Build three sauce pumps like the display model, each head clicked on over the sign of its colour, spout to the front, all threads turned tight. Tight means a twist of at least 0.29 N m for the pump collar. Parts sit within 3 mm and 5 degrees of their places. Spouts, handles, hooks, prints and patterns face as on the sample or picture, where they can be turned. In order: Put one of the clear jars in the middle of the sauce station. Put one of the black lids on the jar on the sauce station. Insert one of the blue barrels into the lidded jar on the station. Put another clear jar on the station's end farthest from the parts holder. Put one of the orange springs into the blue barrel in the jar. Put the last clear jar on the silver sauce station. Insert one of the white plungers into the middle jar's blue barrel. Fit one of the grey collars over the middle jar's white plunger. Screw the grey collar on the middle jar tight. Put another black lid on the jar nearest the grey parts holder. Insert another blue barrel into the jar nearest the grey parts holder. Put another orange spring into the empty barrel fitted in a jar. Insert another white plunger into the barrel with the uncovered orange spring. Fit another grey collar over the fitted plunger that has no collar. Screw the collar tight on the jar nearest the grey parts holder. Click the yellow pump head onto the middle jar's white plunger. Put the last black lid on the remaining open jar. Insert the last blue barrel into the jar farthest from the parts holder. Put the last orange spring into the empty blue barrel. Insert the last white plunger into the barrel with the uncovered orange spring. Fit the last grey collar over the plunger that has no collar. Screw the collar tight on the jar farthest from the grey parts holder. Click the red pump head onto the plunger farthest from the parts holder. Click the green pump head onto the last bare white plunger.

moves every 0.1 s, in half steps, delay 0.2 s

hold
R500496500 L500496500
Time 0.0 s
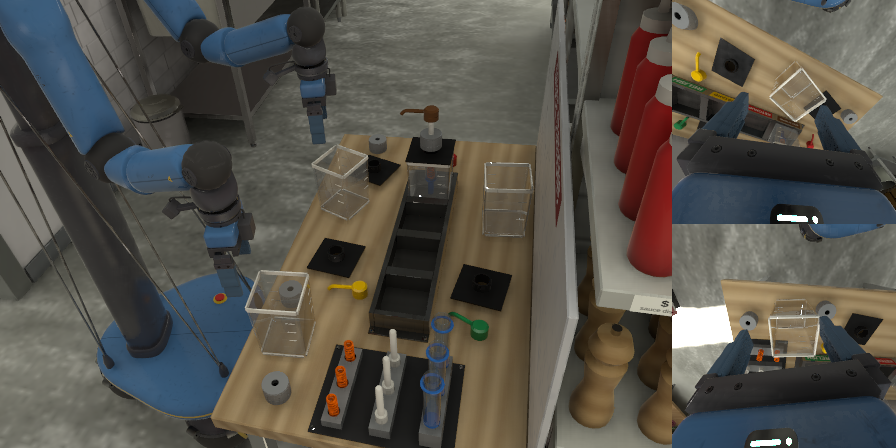C540 R438680433500600500503500600094e379644480 L475668528500600500503500600094e411628571

R500488500e500490500 L500488500e500490500
R500484500e500484500 L500484500e500484500
Re499488501 Le499488501
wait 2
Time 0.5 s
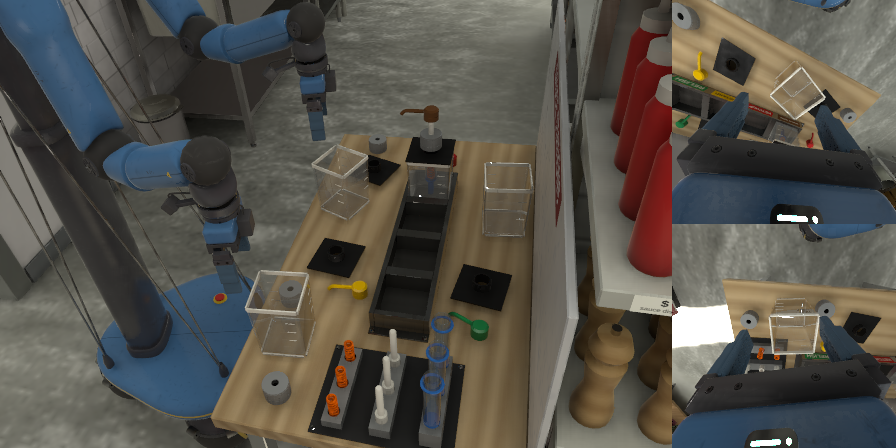C540 R438678432500600500503500600094e379641480 L475665528500600500503500600094e411626571

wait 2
B503500498
B507501496
B512501494
B516502492
B520502490
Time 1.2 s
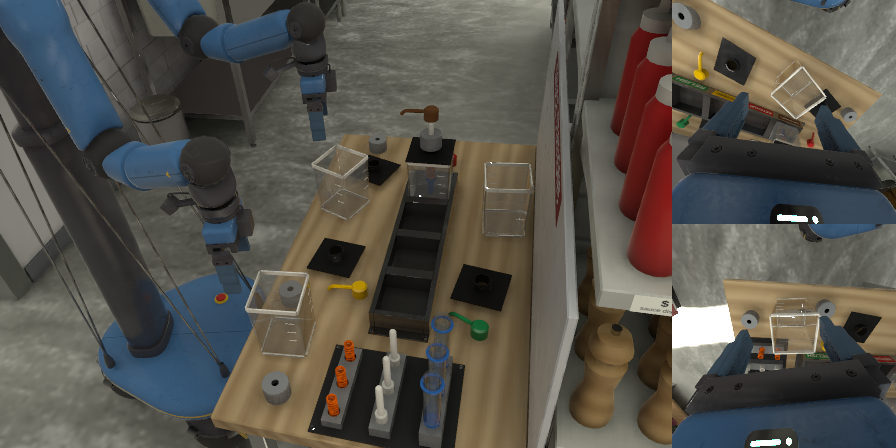C540 R439677432500600500504500600094e381641480 L476665527500600500504500600094e414626570

B523503488
B525503487
B528503485
B530503484
B533503483
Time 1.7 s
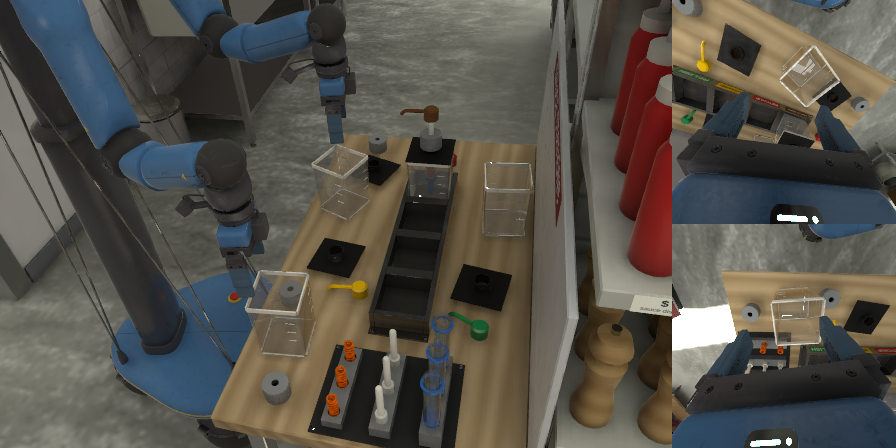C540 R447678429500600500508500600094e391641480 L488666522500600500508500600094e428626568

B534503482
B535503482
B536503482
B536503481
B535504481
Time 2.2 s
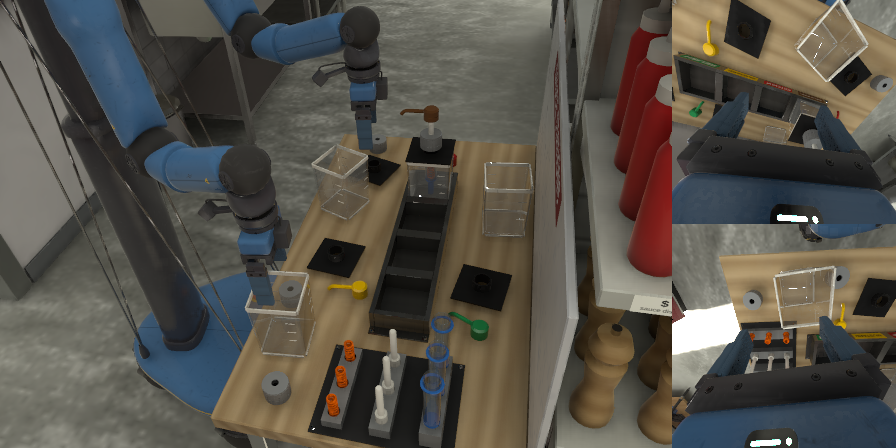C540 R457678423500600500515500599094e405641477 L505666513500600500515500599094e448626563

B534504482
B533503483
L499498501 B531503484
B528503485
B525503486
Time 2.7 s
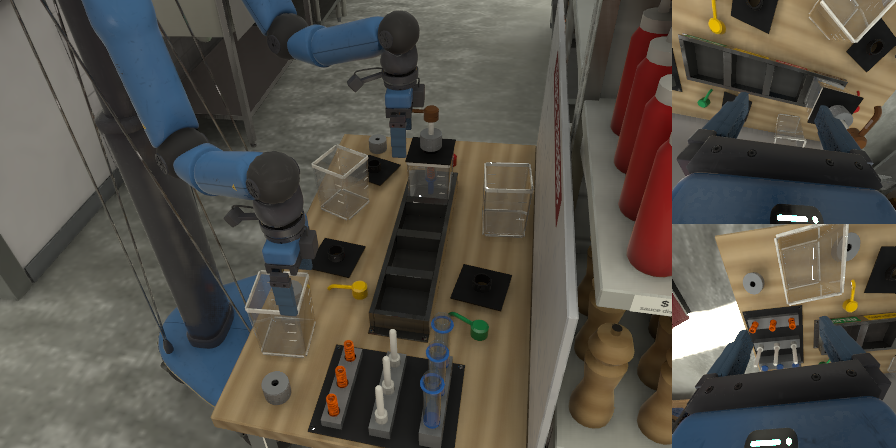C540 R467678416500600500522500598094e419641474 L521666503500600500522500598094e468626557

B523502488
B520502490
B516501492
B511501494
B507501496
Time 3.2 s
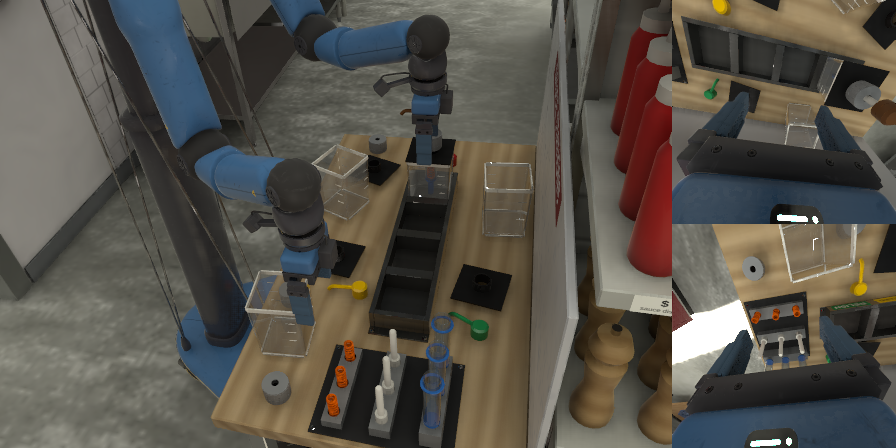C540 R474678412500600500526500597094e427641472 L531666496500600500526500597094e478626553

B504501498
hold
hold
hold
hold
